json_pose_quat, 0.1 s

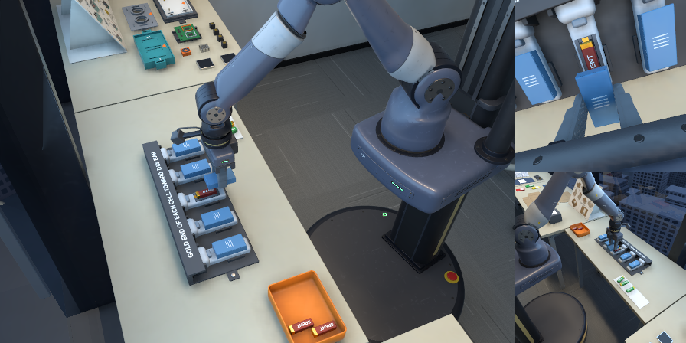R 495 -181 73, 0 0 -100, -20 -98 0, 34. Base. Camera 863 532 933, -38 -57 -73, -83 55 0
{"arm": {"position": [0.495, -0.181, 0.073], "rotation": [0.001, 0.995, -0.103, -0.002], "gripper": 0.034}, "base": [0.000, 0.000, 0.000]}

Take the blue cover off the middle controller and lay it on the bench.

{"arm": {"position": [0.445, -0.170, 0.069], "rotation": [0.000, 0.995, -0.103, -0.003], "gripper": 0.024}}
